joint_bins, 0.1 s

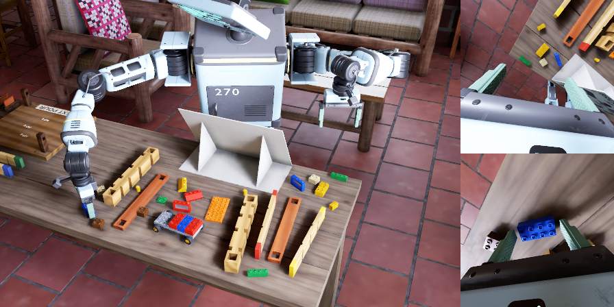R joints 109 66 -117 72 98 -61 -115, 480 -557 22, -1 -1 -100, -87 -49 1, 82. L joints 125 71 -81 123 105 -105 54, 380 337 313, 0 0 -100, 0 -100 0, 110. Torso joints 443. Base. Camera 1851 13 1244, -81 -3 -58, -2 100 -2

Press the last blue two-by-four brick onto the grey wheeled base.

128 128 128 128 128 128 128 189 128 128 128 128 128 128 128 255 128 128 128 128
